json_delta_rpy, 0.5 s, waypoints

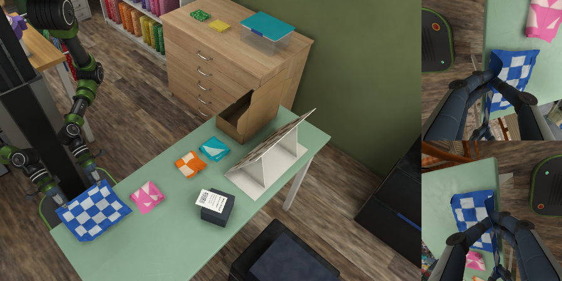R 372 -98 81, 33 7 -94, -94 2 -33, 0, tips 0 -5 146, 12 4 147, -12 4 147. L 373 54 82, 33 -6 -94, 94 1 33, 0, tips 0 5 146, 12 -5 148, -12 -5 148. Base. Camera 1192 -99 1204, -45 46 -77, 69 72 2

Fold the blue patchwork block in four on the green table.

{"right": {"position": {"x": 56.6, "y": 1.0, "z": 0.0}, "rotation": {"roll": 0.4, "pitch": 18.6, "yaw": -0.1}, "thumb": {"thumb_x": 0.0, "thumb_y": 14.7, "thumb_z": -7.3}, "index": {"index_x": 0.0, "index_y": -12.4, "index_z": -5.2}, "middle": {"middle_x": 0.0, "middle_y": -11.6, "middle_z": -5.3}}, "left": {"position": {"x": 63.5, "y": 8.2, "z": 0.0}, "rotation": {"roll": -0.2, "pitch": 18.3, "yaw": -0.3}, "thumb": {"thumb_x": 0.0, "thumb_y": -14.7, "thumb_z": -7.1}, "index": {"index_x": 0.0, "index_y": 15.1, "index_z": -7.1}, "middle": {"middle_x": 0.0, "middle_y": 11.9, "middle_z": -5.6}}}
